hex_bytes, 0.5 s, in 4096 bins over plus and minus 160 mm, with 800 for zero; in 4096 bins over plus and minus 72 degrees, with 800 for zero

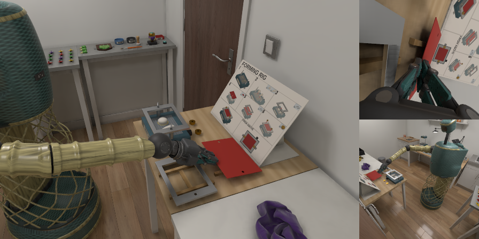R 118 668 743, 81 51 30, 48 -86 18, 3. Base. Camera 706, 0 55 83, 100 0 0

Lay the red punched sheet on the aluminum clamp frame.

8068CA7B1621800802FFF800800800
